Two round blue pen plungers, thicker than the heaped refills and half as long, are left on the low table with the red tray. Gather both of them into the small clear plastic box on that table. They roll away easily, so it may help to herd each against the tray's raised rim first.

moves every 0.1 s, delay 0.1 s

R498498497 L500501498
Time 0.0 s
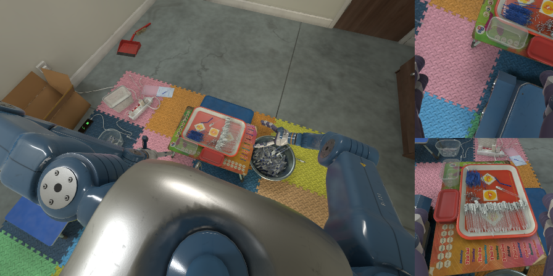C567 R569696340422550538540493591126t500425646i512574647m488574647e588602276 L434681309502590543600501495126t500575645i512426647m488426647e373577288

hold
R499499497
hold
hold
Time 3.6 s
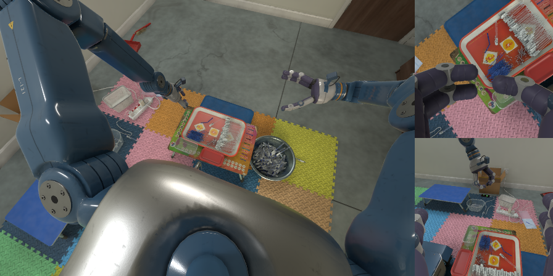C567 R570617348403519518517493598126t500425646i512574647m488574647e594556279 L468660372533587536551516415012t500516627i512487629m488487629e423537324

hold
Li500498501m500498501
hold
L497495496
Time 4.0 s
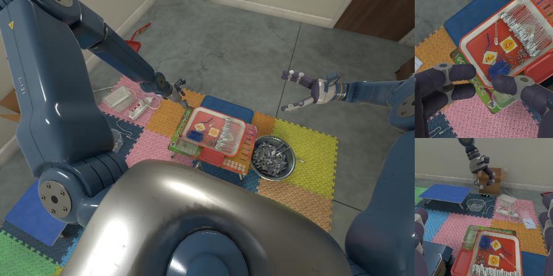C567 R570617348404519518517493598126t500425646i512574647m488574647e594556279 L468660372533587536551516415016t500518629i512484630m488484630e423537324

L499489502501503503500
L504478511502508507500
L510464520503512511500
L518453529504514516500
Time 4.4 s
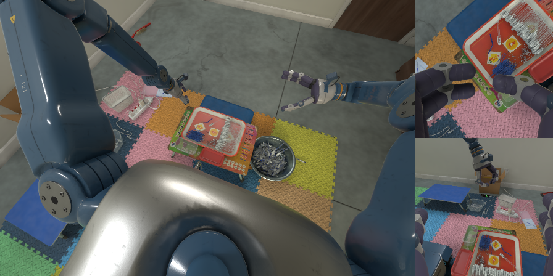C567 R570617348404519518517493598126t500425646i512574647m488574647e594556279 L471656378530589535543520412017t500518630i512484630m488484630e427535323

L525445531506514519500
L530442525507513518500
L531448517506512514500
L525463510504509509500
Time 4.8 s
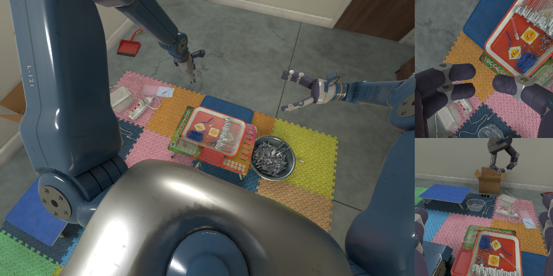C567 R570617348404519518517493598126t500425646i512574647m488574647e594556279 L482634391515591538518535408017t500518630i512484630m488484630e448521318

L513482504502504505500
L503494501
hold
hold
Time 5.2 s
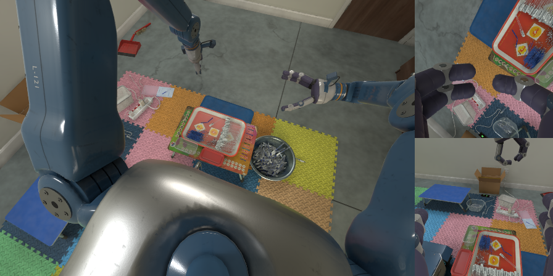C567 R570617348404519518517493598126t500425646i512574647m488574647e594556278 L488626394511591539510538408017t500518630i512484630m488484630e458517313

hold
hold
hold
L497502498
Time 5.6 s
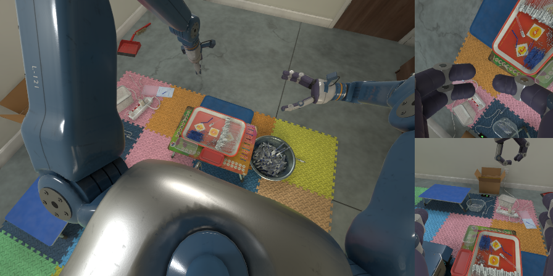C567 R570617348404519518517493598126t500425646i512574647m488574647e594556279 L488626394512591539511538408017t500518630i512484630m488484630e458517313

hold
hold
hold
R499501497 L497502498
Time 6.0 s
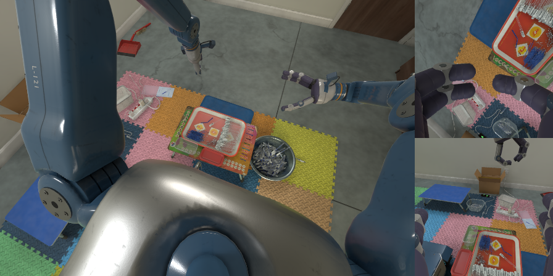C567 R570617348404519518517493598126t500425646i512574647m488574647e594556279 L488626394512591539511538408017t500518630i512484630m488484630e457517313

R499504497e498523505 L497505498e506514508
R499509498e498528505 L498509498e506519508
R499514498e498532505 L498514498e506524507
R499518498e498536504 L498518499e506528507
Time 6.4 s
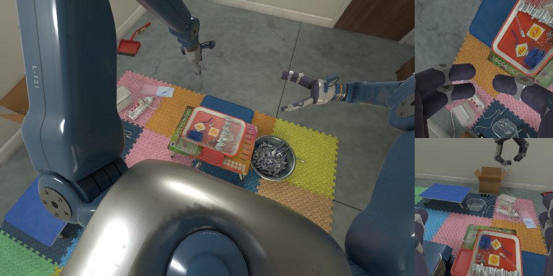C567 R570617348404519518517493598126t500425646i512574647m488574647e594556279 L488627393512591539511538408017t500518630i512484630m488484630e457517313

R499522497e498540504 L498522499e506532508
R499526498e498543505 L498527498e507535509
R499528498e498545505 L498529498e507535510
R499525498e498542505 L498526498e506533509
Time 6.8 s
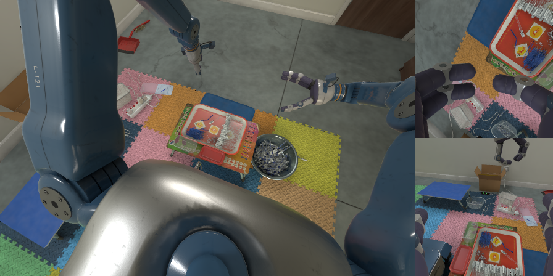C567 R570618348404519518517493598126t500425646i512574647m488574647e594556279 L488628394512591539511538408017t500518630i512484630m488484630e458517314

R499522497e498540504 L498522499501500500500e506532507
R499520497e498538504 L498520498e505531506
R499522497e498540504 L498522498e505532507
R499522498e498539504 L498523499e506532507
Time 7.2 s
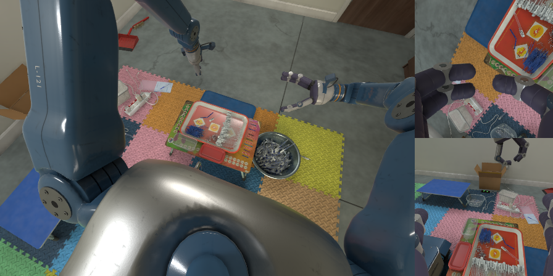C567 R570619348403519518517493598126t500425646i512574647m488574647e594558279 L488628394512591539510538408017t500518630i512484630m488484630e458518314

R499524498e498541504 L498525499e506533508
R499523497e498539504 L498523498e506532507
R499520497e498537503 L498520498e505530506
R499521497e498538503 L498522498e506531506
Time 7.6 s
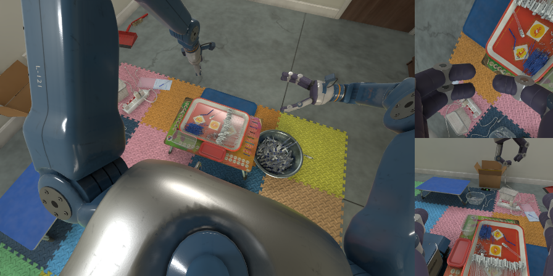C567 R571619348403519518517493598126t500425646i512574647m488574647e594557279 L488628394512591539510538408017t500518630i512484630m488484630e458517314

R499522498e498538504 L498522498e506532506
R499522498e498538504 L498522499e506531506
R499523498e498539504 L498523498e505532507
R499523498e498539504 L498524498e506532507
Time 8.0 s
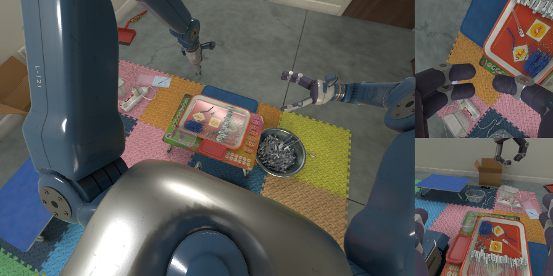C567 R571619348404519518517493598126t500425646i512574647m488574647e594558280 L488628394512591539510538408017t500518630i512484630m488484630e458518314

R499522498e498538504 L498523498e506531507
R499522498e498537503 L498522499e506531507
R499520498e499536503 L498521499e505530506
R499520497e499536503 L498522498e505530506
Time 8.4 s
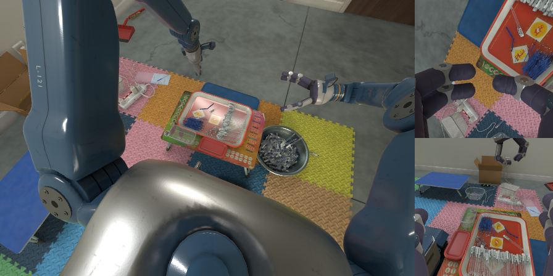C567 R571619349404519518517493598126t500425646i512574647m488574647e594558280 L488628394512591539510538408017t500518630i512484630m488484630e458517315

R499522497e499537503 L498523498e505531506
R499522498e499537503 L499522498e505531506
R499523498e498538503 L499523498e505531506
R499520498e498535503 L499521499e505529506
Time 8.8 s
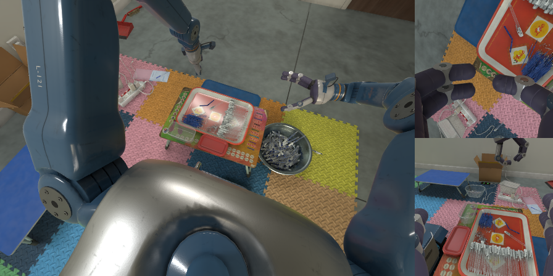C567 R571619349404519518517493598126t500425646i512574647m488574647e594557280 L488628394512591539511538408017t500518630i512484630m488484630e458517315

R499518498e499533503 L498518499e504528505
R499513498e499529503 L498514499e504524504
R499507498 L498508498e504517504
hold
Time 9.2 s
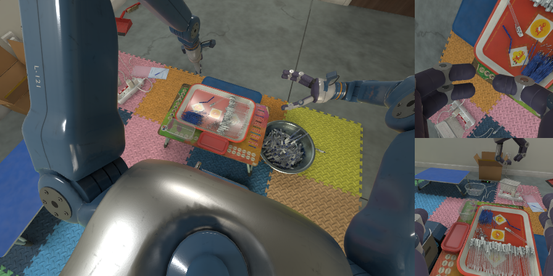C567 R571617349404519518517493598126t500425646i512574647m488574647e594558280 L488627395512591539510538408017t500518630i512484630m488484630e458518314

hold
hold
hold
hold
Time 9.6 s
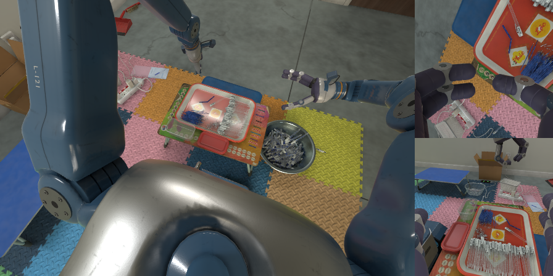C567 R571617349404519518517493598126t500425646i512574647m488574647e594557280 L488626395512591539510538408017t500518630i512484630m488484630e458518314

R499501498
R499504498e499518503 L499504499e505512506
R499508498e499522503 L499509499e505516506
R499513498e499527503 L498514498e505521506
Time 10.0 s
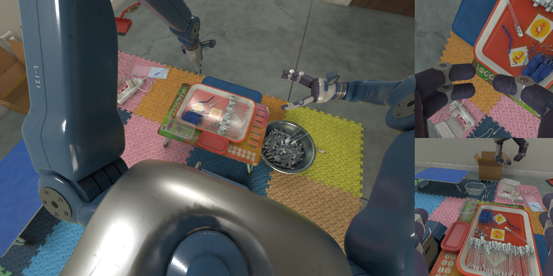C567 R571617349404519519517493598126t500425646i512574647m488574647e594557280 L488626395512591539510538408017t500518630i512484630m488484630e458517315

R500517498e499531503 L498517498e504525506
R499521498e499535503 L498521499e505529506
R499526498e499539504 L499526499e505532507
R499528498e499540504 L499528499e506533508
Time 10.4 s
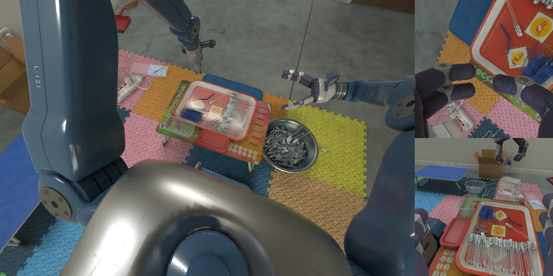C567 R571617349404519518517493598126t500425646i512574647m488574647e594557280 L488627395512591539510538408017t500518630i512484630m488484630e458517315

R499527498e499540504 L499527499e505532507
R499523498e499537503 L498524499e505531506
R499522498e499535503 L498523498e504530506
R499521498e499534503 L498522498e504529505
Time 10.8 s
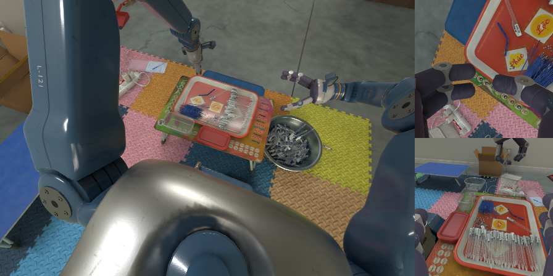C567 R571619349404519518517493598126t500425646i512574647m488574647e594558281 L488628395512591539510538408017t500518630i512484630m488484630e459518316

R500522498e499535503 L499523499e504529505
R499522498e499535503 L499523499e505530505
R499524498e499536503 L499524498e505530505
R499522498e499535503 L499523498e504529505
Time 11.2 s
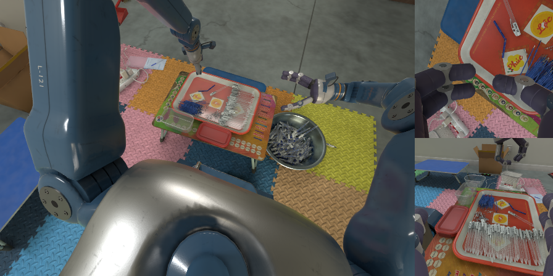C567 R571619349404519518517493598126t500425646i512574647m488574647e594558281 L488628395512591539510538408017t500518630i512484630m488484630e459518316

R499522498e499534503 L499523499e504529505
R499521498e499533502 L498521499e504529505
R499522499e499534503 L498522499e504529505
R499522499e499535503 L499523499e504529505
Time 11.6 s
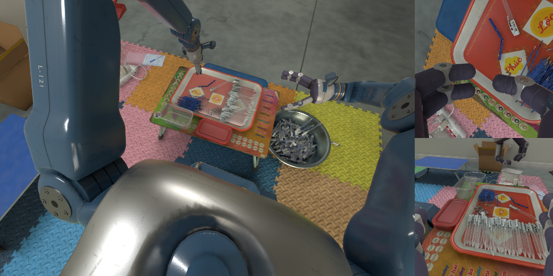C567 R571619350404519519517493598126t500425646i512574647m488574647e594558281 L488628395512591539510538408017t500518630i512484630m488484630e459518316

R499522498e499533502 L499522499e504528505
R499522498e499533502 L499522499e504528505
R500521498e499532502 L499521499e504527505
R500520498e499531502 L499520499e504527504
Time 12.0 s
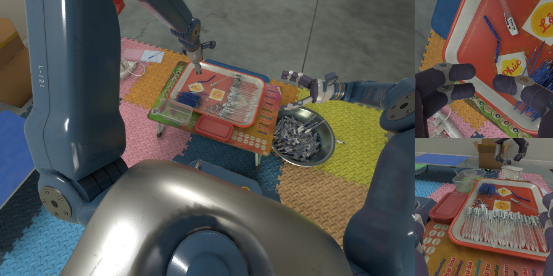C567 R571619350404519519517493598126t500425646i512574647m488574647e594559281 L488628395512591539510538408017t500518630i512484630m488484630e459518316

R499520498e499531502 L499520499e503527504
R499522498e499533502 L499523498e503529504
R499524499e499535502 L499525498e504530505
R499524499e499534502 L499524499e503529505
